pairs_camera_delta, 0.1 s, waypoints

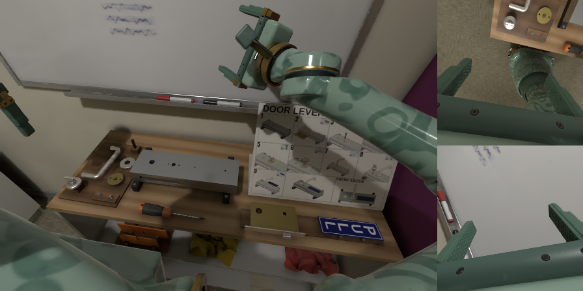R 34 -222 433, -48 -60 64, 35 -80 -49, 110. L -461 -40 427, -1 72 69, 99 11 -10, 110. Base. Camera 584, 1 -72 -69

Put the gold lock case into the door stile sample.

R: position x=+79 y=+122 z=+62 rotation rx=-43.5 ry=+0.9 rz=+35.4 | L: position x=+0 y=+0 z=+0 rotation rx=+0.0 ry=+0.0 rz=+0.0 | base forward=+0 left=+0 turn_left=+0.0
